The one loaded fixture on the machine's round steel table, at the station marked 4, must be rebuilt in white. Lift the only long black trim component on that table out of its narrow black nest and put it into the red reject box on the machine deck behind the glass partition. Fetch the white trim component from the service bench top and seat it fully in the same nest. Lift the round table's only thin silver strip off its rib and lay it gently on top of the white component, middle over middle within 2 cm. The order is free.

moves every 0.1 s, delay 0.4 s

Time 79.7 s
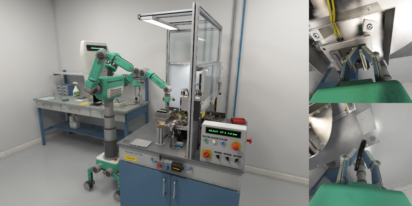C513 R460589706508598484413500451014e379497711 L535641770499600500456500410008e471545809

L499501501
hold
hold
hold
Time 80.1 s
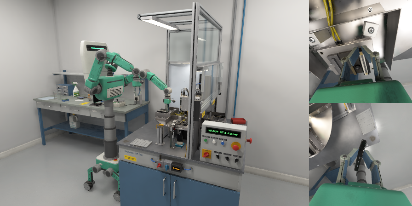C513 R460589706508598484413500451014e379497711 L535645770500600500456500410008e472548809

hold
hold
hold
hold
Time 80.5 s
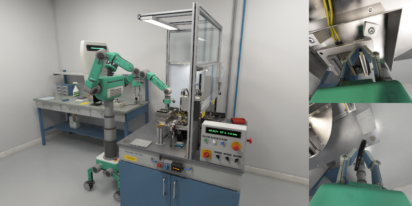C513 R460589706508598484413500451014e379497711 L535645770500600500456500410008e472548809

hold
hold
hold
L498498502500500500526
hold
L499498501
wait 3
L498494501
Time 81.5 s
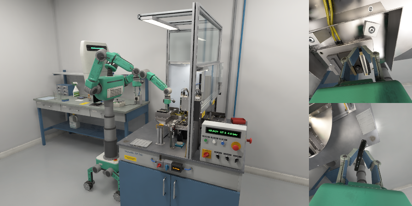C513 R460589706508598484413500451014e379497711 L535645770500600500456500410019e472547809

L498488501
L498479501
L498470502
L494462506
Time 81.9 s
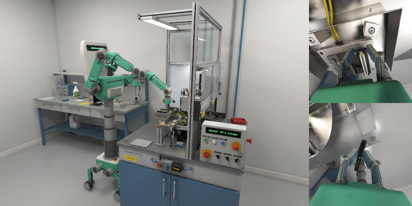C513 R460589706508598484413500451014e379497711 L535644770500600500456500410034e472547809

L485457512
L477455518e478459508
L471456523
L468459526
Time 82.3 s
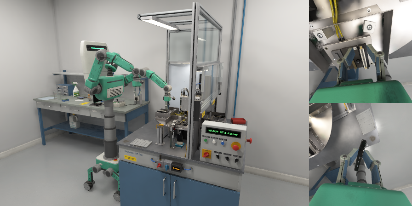C513 R460589706508598485413499451014e379497711 L535636771500600500456500410034e470543810

L467461527
L467461527
L468460528
L468460528
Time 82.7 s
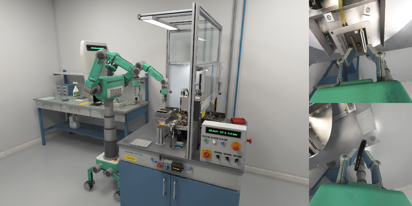C513 R460589706508598485413500451014e379497711 L524616780501600500456500410034e458520816

L467461527
L468463526
L471466524
L476471520
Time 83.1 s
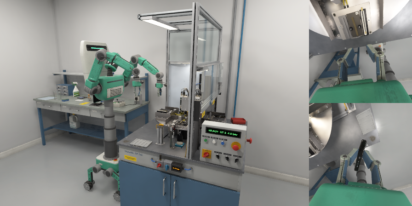C513 R460589706508598485413500451014e379497711 L511600791501600500456500410034e444504825

L482477515
L488485510
hold
L498498501
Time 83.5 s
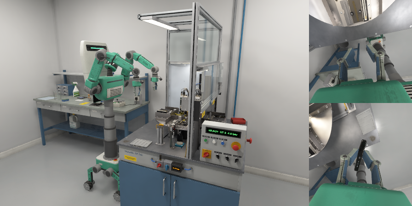C513 R460589706508598485413500451014e380497711 L500587801501600500456500410034e430495834

hold
hold
hold
hold
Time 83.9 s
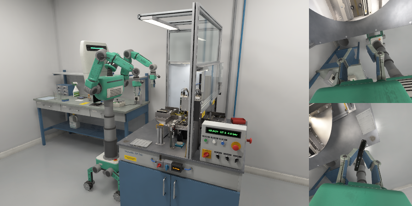C513 R460589706508598484413500451014e380497711 L497583803500600500456500410034e426493836

B499498502
B498493505
B496488508
B494483512
B492478515
L496497497 B490472519
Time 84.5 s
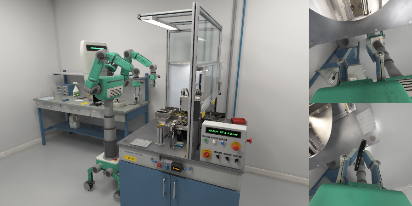C513 R461589707508598484413499451014e379497710 L497583803500600500457500410034e425493835

B489468522
B487464525
B486460528
B485455532
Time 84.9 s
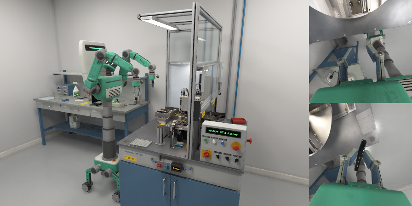C513 R458589705509598484415499448014e376497703 L491583803500600500460500408034e417493831

B484451535
B482447537
B481444539
B481440542
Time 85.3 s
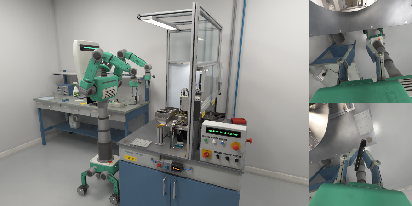C513 R454589699510598485419499441014e372497692 L479583800500600500467500406034e402493822

B480437544
B478434546
B478433547
B478430548
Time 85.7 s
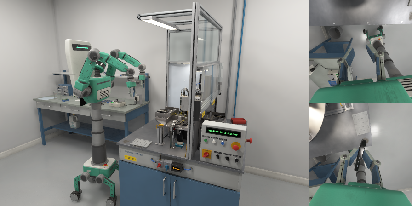C513 R448589692511598486426499433014e368497675 L462583795500600500477500403034e383493808

B477429550
B476427551
B477426551
B477425552
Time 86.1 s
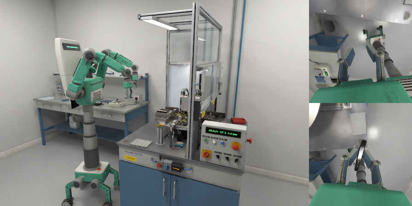C513 R442589682513598488436499424014e365497654 L442583785500600500491500400034e362493788

B476425553
B476425552
B476426551
B477426551
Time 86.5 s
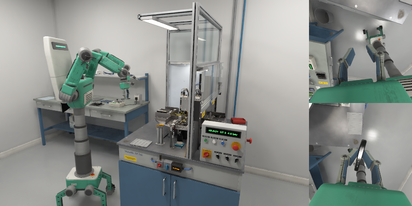C513 R438588670515598490447499415014e365497631 L422583773500600500505500400034e343493763

B477428551
B477429550
B478431548
B479433547
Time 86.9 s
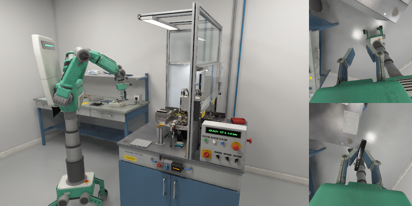C513 R435589657516598493461499408014e369497609 L404583756500600500520500402034e327493735

B479436545
B480438543
B481441540
B482445538
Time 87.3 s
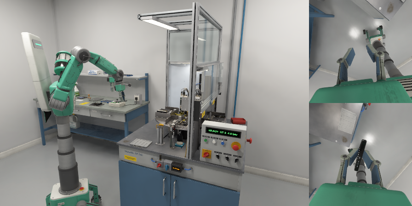C513 R434589645517598495474499403014e376497588 L390583739500600500534500406034e316493708

B483449536
B484453534
B485457531
B486461527
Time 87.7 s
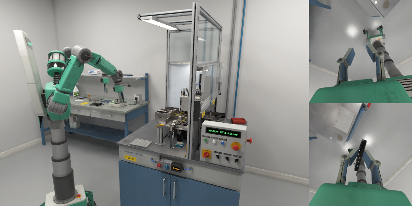C513 R435589634517598497486500401014e383497571 L379583722500600500545500411034e310493683

B488465524
B490470521
B492475518
B493480514
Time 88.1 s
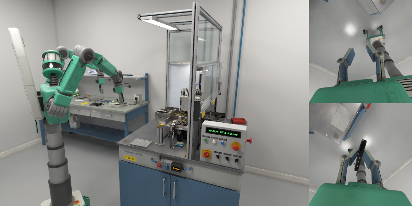C513 R436589626517598499496500400014e390497559 L373583708500600500553500415034e307493664

B494485511
B496490507
hold
B500498501
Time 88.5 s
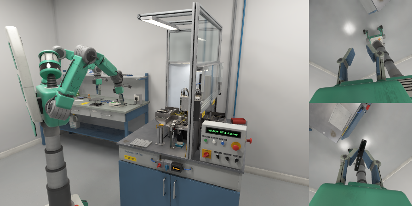C513 R437589622517598500501500400014e394497554 L370583700500600500558500418034e307493655

B500496501
B501492502
B501489503
B501485504
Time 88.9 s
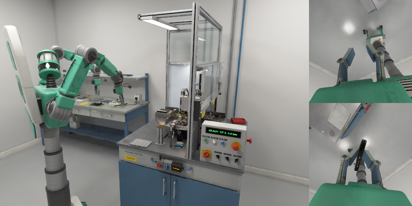C513 R438589620517598500503500400014e396497551 L368583697500600500560500420034e307493650

B501481505
B502478506
B502475507
B502472508
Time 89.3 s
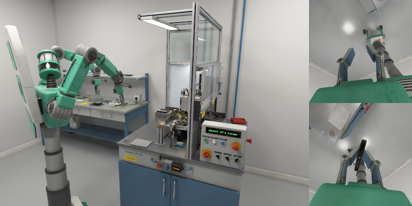C513 R439589620518598500504499400014e400497548 L369583696500600500560500420034e309493646

B502469508
B503466509
B503462510
B503458512
